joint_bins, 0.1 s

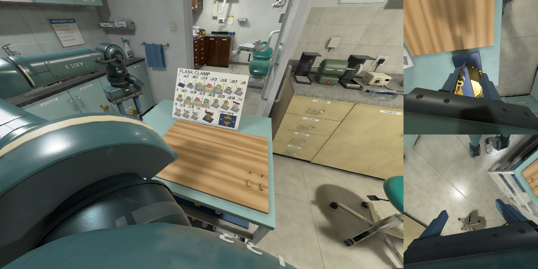R joints -20 138 36 111 -46 80 -139, 384 -244 326, 0 0 -100, 0 100 0, 110. L joints 70 125 -71 104 -78 90 -98, 178 610 211, 0 0 -100, -98 -19 0, 48. Torso joints 439. Base. Head 50 40. Camera 83 65 516, 49 59 -65, 77 -64 0

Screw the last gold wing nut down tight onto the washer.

128 128 128 128 128 128 128 255 130 133 126 129 128 129 124 111 128 128 128 128 128 128
